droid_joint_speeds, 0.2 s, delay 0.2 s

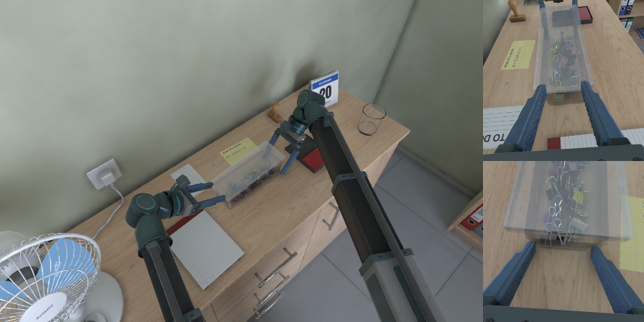R joints 30 181 181 32 -107 64, 711 -416 17, 0 58 -81, 100 0 0, 78. L joints -12 126 148 58 -80 96, 711 -172 86, 0 -85 -53, -100 0 0, 49. Torso joints 523. Camera 275 67 858, 48 -38 -79, -64 -77 -2

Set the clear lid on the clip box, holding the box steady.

[0.00, 0.000, 0.000, 0.00, 0.00, 0.00, 0.11, 0.00, -0.002, -0.002, -0.01, 0.00, 0.00, 0.51, 0.000]
